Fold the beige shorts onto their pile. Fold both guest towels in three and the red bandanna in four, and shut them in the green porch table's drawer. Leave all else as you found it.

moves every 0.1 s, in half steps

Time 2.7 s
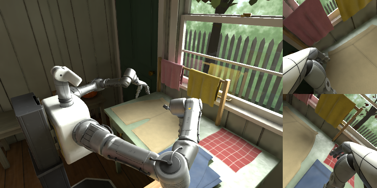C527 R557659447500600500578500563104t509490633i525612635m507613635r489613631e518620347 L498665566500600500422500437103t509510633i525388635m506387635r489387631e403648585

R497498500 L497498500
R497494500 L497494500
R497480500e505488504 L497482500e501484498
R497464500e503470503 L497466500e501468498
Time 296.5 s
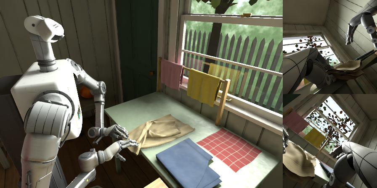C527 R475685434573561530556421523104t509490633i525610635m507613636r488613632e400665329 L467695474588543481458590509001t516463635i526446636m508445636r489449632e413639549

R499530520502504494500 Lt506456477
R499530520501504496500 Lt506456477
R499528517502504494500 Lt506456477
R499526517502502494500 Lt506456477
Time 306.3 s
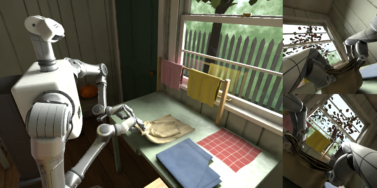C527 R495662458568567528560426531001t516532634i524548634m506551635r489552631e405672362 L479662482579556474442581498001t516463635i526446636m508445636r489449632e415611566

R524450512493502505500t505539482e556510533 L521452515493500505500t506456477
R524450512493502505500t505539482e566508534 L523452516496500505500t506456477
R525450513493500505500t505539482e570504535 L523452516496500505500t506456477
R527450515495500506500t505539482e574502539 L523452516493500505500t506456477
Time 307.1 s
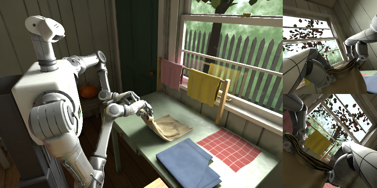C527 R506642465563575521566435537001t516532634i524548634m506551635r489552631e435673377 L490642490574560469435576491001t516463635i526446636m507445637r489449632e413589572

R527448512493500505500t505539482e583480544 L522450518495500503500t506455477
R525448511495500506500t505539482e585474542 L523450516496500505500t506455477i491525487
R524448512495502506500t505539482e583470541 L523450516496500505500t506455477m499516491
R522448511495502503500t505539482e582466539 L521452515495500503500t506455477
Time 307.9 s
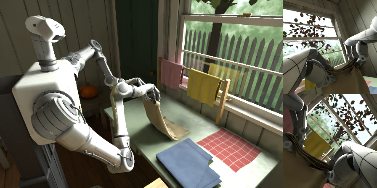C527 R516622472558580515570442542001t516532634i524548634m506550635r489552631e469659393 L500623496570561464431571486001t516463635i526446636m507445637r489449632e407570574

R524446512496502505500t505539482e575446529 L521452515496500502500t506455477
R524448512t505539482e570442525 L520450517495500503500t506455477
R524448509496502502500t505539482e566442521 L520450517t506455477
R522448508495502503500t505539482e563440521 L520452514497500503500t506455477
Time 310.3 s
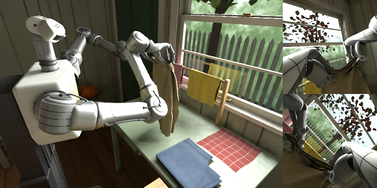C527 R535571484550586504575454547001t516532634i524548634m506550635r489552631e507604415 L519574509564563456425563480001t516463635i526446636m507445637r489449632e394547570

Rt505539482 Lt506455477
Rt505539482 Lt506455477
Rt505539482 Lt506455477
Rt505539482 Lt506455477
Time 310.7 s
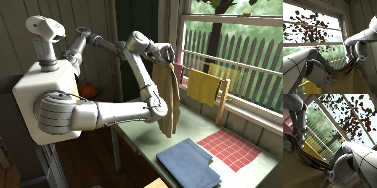C527 R535571484551586504575454547001t516532634i524548634m506550635r489552631e507604415 L519575509564563456425562480001t516463635i526446636m507445637r489449632e394547570

Rt505539482 Lt506455477
Rt505539482 Lt506455477
Rt505539482 Lt506455476
Rt505539482 Lt506455476
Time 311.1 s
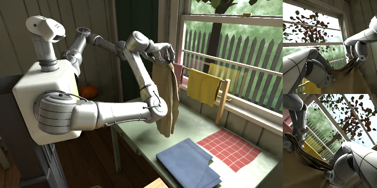C527 R535571484551586504575454547001t516532634i524548634m506550635r489552631e507604415 L519575509564563456425562480001t516463635i526446636m507445637r489449632e394547570

Rt505539482 Lt506455477
Rt505539482 Lt506455477
Rt505539482 Lt506455477
Rt505539482 Lt506455476
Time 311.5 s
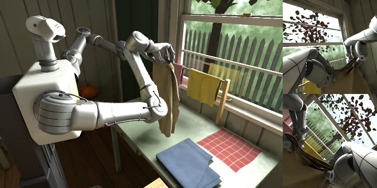C527 R535571484551586504575454547001t516532634i524548634m506550635r489552631e507604415 L519575509564563456425563480001t516463635i526446636m507445637r489449632e394547570

Rt505539482 Lt506455476
Rt505539482 Lt506455477
Rt505539482 Lt506455477
Rt505539482 Lt506455477
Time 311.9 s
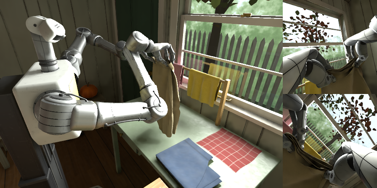C527 R535571484551586504575454547001t516532634i524548634m506550635r489552631e507604415 L519575509564563456425562480001t516463635i526446636m507445637r489449632e394547570

Rt505539482 Lt506455476
Rt505539482 Lt506455476
Rt505539482 Lt506455477
Rt505539482 Lt506455477
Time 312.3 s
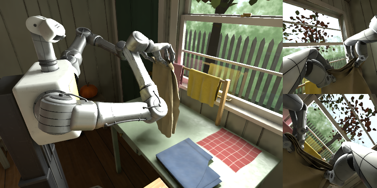C527 R535571484551586504575454547001t516532634i524548634m506550635r489552631e507604415 L519575509564563456425563480001t516463635i526446636m507445637r489449632e394547570

Rt505539482 Lt506455477
Rt505539482 Lt506455476
Rt505539482 Lt506455476
Rt505539482 Lt506455477
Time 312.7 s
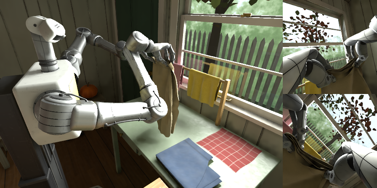C527 R535571484551586504575454547001t516532634i524548634m506550635r489552631e507604415 L519575509564563456425562480001t516463635i526446636m507445637r489449632e394547570

Rt505539482 Lt506455477
Rt505539482 Lt506455477
Rt505539482 Lt506455476
Rt505539482 Lt506455476
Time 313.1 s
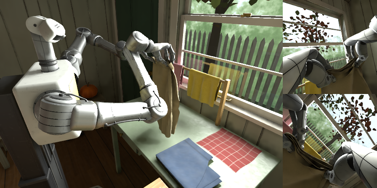C527 R535571484551586504575454547001t516532634i524548634m506550635r489552631e507604415 L519575509564563456425562480001t516463635i526446636m507445637r489449632e394547570

Rt505539482 Lt506455477
Rt505539482 Lt506455477
Rt505539482 Lt506455477
Rt505539482 Lt506455476
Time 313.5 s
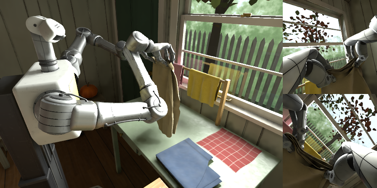C527 R535571484551586504575454547001t516532634i524548634m506550635r489552631e507604415 L519575509564563456425562480001t516463635i526446636m507445637r489449632e394547570

Rt505539482 Lt506455476
Rt505539482 Lt506455477
Rt505539482 Lt506455477
R502498494t505539482 Lt506455477
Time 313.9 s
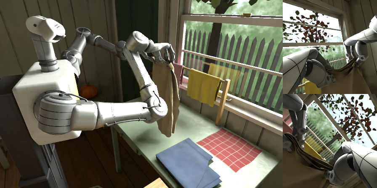C527 R535571484551586504575454547001t516532634i524548634m506550635r489552631e507604415 L519575509564563456425562480001t516462635i526446636m507445637r489449632e394547570

R509498486t505539482e507498488 L505498491t506455476
R517498480t505539482e517496473 L514498483t506455476
R524498471t505539482e525488464 L520498475t506455477
R528498466502502501500t505539482e530486455 L524498471t506455477
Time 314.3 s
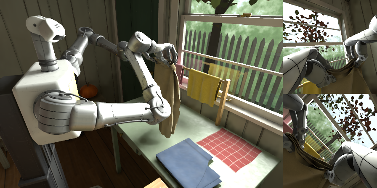C527 R538572481551586504575454547001t516532634i524548634m506550635r489552631e510603410 L522575505564563455425562480001t516463635i526446636m507445637r489449632e399546570

R532498462t505539482e532484446 L527496465t506455477
R532496459t505539482e532484440 L529496465502498501500t506455476
R534496456503500500500t505539482e530486436 L531496463t506455476
R537498455t505539482e522492445 L533498460t506455477
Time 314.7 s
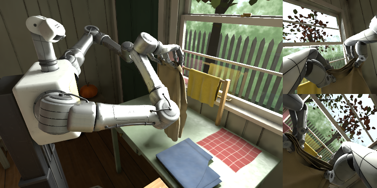C527 R545572473551586504575454547001t516532634i524548634m506550635r489552631e516599398 L529574497564563456424562480001t516462635i526446636m507445637r489449632e410544569

R538498454t505539482e514502452 L535498459t506455477e561504489
R540498452502500501500t505539482 L536496460t506455477e564504486
R540498452t505539482 L536496460t506455476e561496483
R540498452t505539482 L536496457t506455476
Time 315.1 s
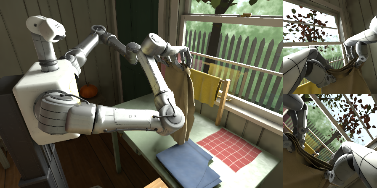C527 R554572464550587505576454547001t516532634i524548634m506550635r489552631e519600389 L537574489564563456424562480001t516463635i526446636m507445637r489449632e422543566

R538498454503502500500t505539482 L535498459t506455477
R537498455t505539482 L533496460503500500500t506455477
R537498458t505539482 L532496464t506455477
R537500458t505539482 L532498464t506455476
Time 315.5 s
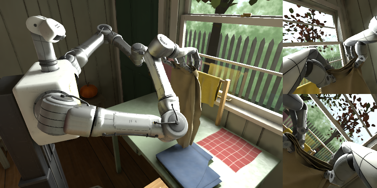C527 R561572456550587505576454546001t516532634i524548634m506550635r489552631e520602382 L545574481563564456424562481001t516462635i526446636m507445637r489449632e433542561

R537502458503500500500t505539482 L535500464502498501500t506455476e553492471
R540504458504500501500t505539482 L536502463t506455477e554490467
R543502455t505539482 L539500460502500501500t506455477
R543504455502502501500t505539482 L540502461t506455476
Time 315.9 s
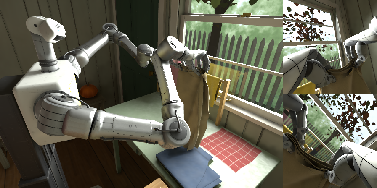C527 R569573450549587506576454546001t516532634i524548634m506550635r489552631e521604374 L552575474563565457423561481001t516463635i526446636m507445637r489449632e444541555

R543504455t505539482 L539502462503500500500t506455476
R542504456503502500500t505539482 L536502463t506455476
R540504458t505539482 L536500463503498500500t506455477e548496462
R539506457503502500500t505539482 L535500464t506455477e546496460
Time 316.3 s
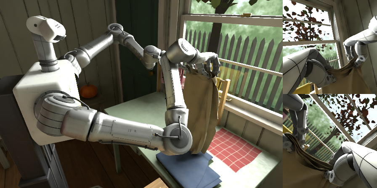C527 R577574442548587507577454545001t516532634i524548634m506550635r489552631e521605367 L561576466562566458423561482001t516463635i526446636m507445637r489449632e454540548

R537504458t505539482 L534500466t506455476
R535504464503500500500t505539482 L531502469502500501500t506455476
R533504467t505539482 L529502475t506455476
R528502469503502500500t505539482 L526500478t506455476
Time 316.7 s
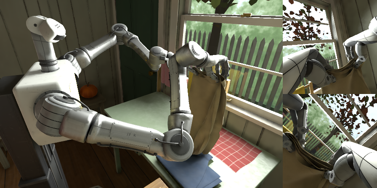C527 R585576435548588508577454545001t516532634i524548634m506550635r489552631e520606362 L569576459562567459422561482001t516463635i526446636m507445637r489449632e461541541

R525502474503502500500t505539482 L522500480502498501500t506455477
R519502477t505539482 L515500482t506455477e522496474
R511500483t505539482 L508498491t506455476
Rt505539482 L500498497501500498500t506455476
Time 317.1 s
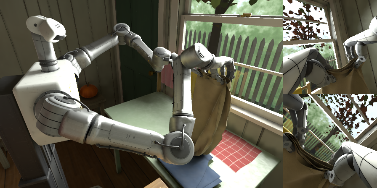C527 R589576431547588509577454544001t516532634i524548634m506550635r489552631e520606359 L573577455561568459422560482001t516463635i526446636m507445637r489449632e465540537

Rt505539482 Lt506455476
R500498497t505539482 Lt506455477
R501498496502500501500t505539482 Lt506455477
Rt505539482 L499498502t506455476
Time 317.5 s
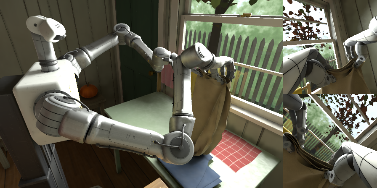C527 R589576431547588509577454544001t516532634i524548634m506550635r489552631e520606359 L573577455562567459422561483001t516463635i526446636m507445637r489449632e465540537

Rt505539482 Lt506455476
Rt505539482 Lt506455476
Rt505539482 Lt506455477
Rt505539482 Lt506455477
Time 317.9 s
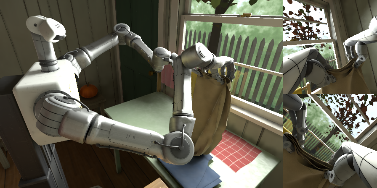C527 R589576431547588509577454544001t516532634i524548634m506550635r489552631e520606359 L573577455562567459422561483001t516463635i526446636m507445637r489449632e465540537

Rt505539482 Lt506455476
Rt505539482 Lt506455476
Rt505539482 Lt506455476
Rt505539482 Lt506455477
Rt505539482 Lt506455477
Rt505539482 Lt506455476
Rt505539482 Lt506455476
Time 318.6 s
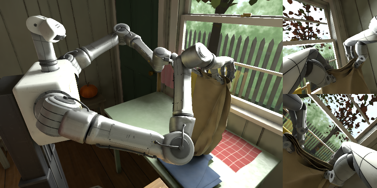C527 R589576431547588509577454544001t516532634i524548634m506550635r489552631e520606359 L573577455562567459422561483001t516463635i526446636m507445637r489449632e465540537

Rt505539482 Lt506455476
Rt505539482 Lt506455477
R500490497498502499500t505539482 L497492503498500499500t506455477
R500482497495502496500t505539482 L497486503497500497500t506455476
R498474499495502496500t505539482 L496480505494500498500t506455476
R498468499495500496500t505539482 L495474503494500498500t506455476
